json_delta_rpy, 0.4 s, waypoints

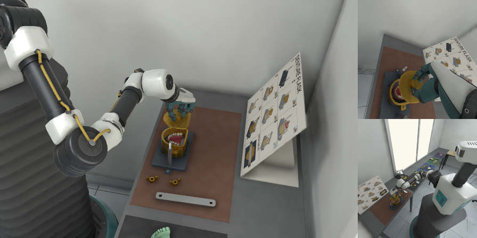R 379 -362 162, 0 -1 -100, 100 8 0, 19, tips 15 30 123, 24 65 125, 6 63 124, -10 42 56, -22 42 51. Base. Camera -304 -1042 999, 53 53 -66, 72 -69 4

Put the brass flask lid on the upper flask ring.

{"arm": {"position": {"x": -9.4, "y": 1.6, "z": -24.6}, "rotation": {"roll": 0.4, "pitch": 0.4, "yaw": 1.3}, "grip": 0.04, "thumb": {"thumb_x": 5.0, "thumb_y": 32.0, "thumb_z": -14.0}, "index": {"index_x": -4.0, "index_y": -20.0, "index_z": -8.0}, "middle": {"middle_x": -0.5, "middle_y": -13.4, "middle_z": -6.1}, "ring": {"ring_x": 0.0, "ring_y": 1.0, "ring_z": 0.0}, "little": {"little_x": 0.4, "little_y": 0.0, "little_z": -0.2}}}
